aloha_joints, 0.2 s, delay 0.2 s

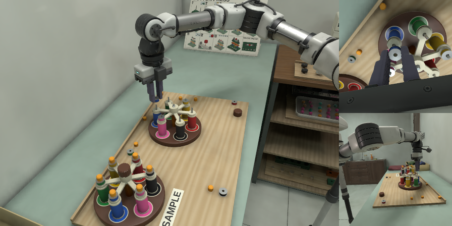R joints 31 102 -87 88 -78 93 -98, 781 139 137, 1 0 -100, -41 -91 0, 19. Torso joints 523. Base. Camera 406 742 576, 39 -71 -58, -89 -45 -5
[0.532, 1.786, -1.518, 1.533, -1.360, 1.626, -1.706, 0.17, 0.523, 0.000, 0.000, 0.000]

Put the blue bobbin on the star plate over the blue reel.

[0.526, 1.780, -1.521, 1.536, -1.364, 1.619, -1.698, 0.00, 0.523, 0.000, 0.000, 0.000]
